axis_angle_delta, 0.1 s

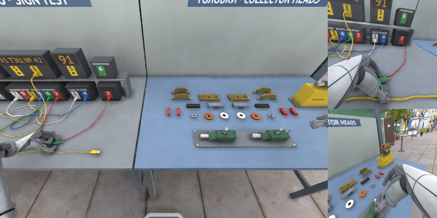R 448 -559 1046, 58 27 -77, 42 -91 0, 15, tips 16 29 122, 18 73 124, 7 47 80, -11 43 71. L 479 534 827, 12 -63 -77, -98 -19 0, 12, tips 16 -31 122, 18 -71 123, 7 -47 80, -11 -43 72. Base. Head 0 46. Camera 132 0 1435, 70 0 -72, 0 -100 0

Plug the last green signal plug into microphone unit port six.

right position: 0.0 0.0 0.0; gripper: 1.5; thumb: 0.0 0.0 0.0; index: 0.0 0.0 0.0; middle: 0.0 0.0 0.0; ring: 0.0 0.0 0.0
left position: -0.4 0.2 0.4; rotation: -0.83 0.43 -0.35 0.2; gripper: 1.2; thumb: 0.0 0.0 0.0; index: 0.0 0.0 0.0; middle: 0.0 0.0 0.1; ring: 0.0 0.0 0.1
base: 0.0 0.0 0.0
